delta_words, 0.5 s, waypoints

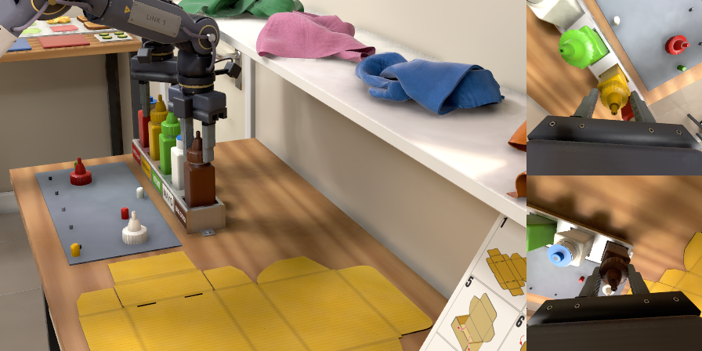R -120 530 1430, 0 100 -1, 73 -1 -68, 44. L -219 529 1675, 0 100 0, -96 0 29, 56. Base. Camera 678, 0 37 93, 100 0 0

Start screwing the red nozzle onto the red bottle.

R down 1 cw 68 close 9 L left 28 up 60 near 10 ccw 61 open 4 B500500500
